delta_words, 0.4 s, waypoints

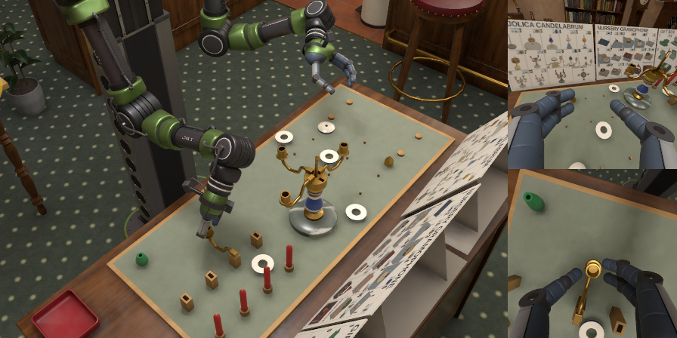R -157 1021 788, -25 96 9, 35 0 94, 29, tips 0 -24 145, 12 22 146, -12 23 146. L 206 876 1161, 47 42 -78, -86 0 -52, 50, tips 0 34 146, 12 -33 146, -12 -34 147. Base. Camera 1112, -3 72 69, 100 4 0

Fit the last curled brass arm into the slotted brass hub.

R down 10 tipaway 0 close 12t500507500i500494500m500493500 L right 0 open 1t500499500i500500500m500500500 B500500500
